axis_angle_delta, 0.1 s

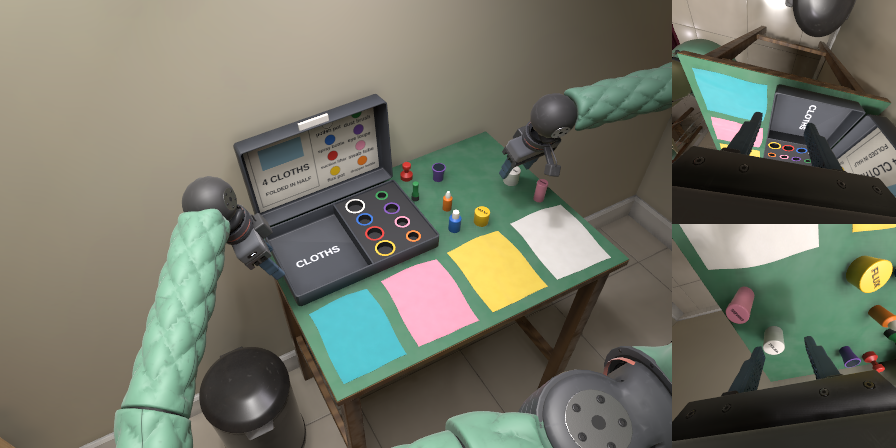R 704 -58 77, 34 4 -94, -13 99 0, 56. L 580 553 155, 4 -34 -94, 99 12 0, 59. Camera -104 559 959, 66 -14 -73, -30 -95 -9

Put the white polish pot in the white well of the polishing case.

right position: 2.2 -1.4 -0.5; rotation: 0.56 0.82 -0.12 0.4
left position: 0.0 0.0 0.0
